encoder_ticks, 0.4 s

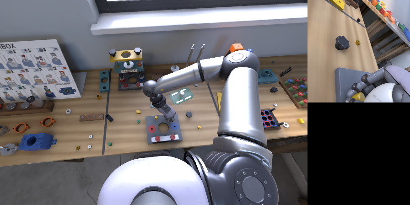R joints 99 27 55 112 108 89 32, 324 -102 27, -1 0 -100, -71 -71 0, 1, tips 15 32 103, 19 43 104, 3 49 104, -9 36 47. Torso joints 811. Base. Head -6 63. Camera 112 -8 614, 45 -4 -89, -10 -99 0
3171,2359,2675,3322,3275,3065,2412,1,15,32,103,19,43,104,3,49,104,-9,36,47,811,0,0,2048,1983,2764

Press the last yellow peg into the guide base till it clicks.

3181,2363,2678,3332,3284,3068,2413,0,15,48,96,17,36,102,4,40,101,-9,36,48,811,0,0,2048,1984,2762
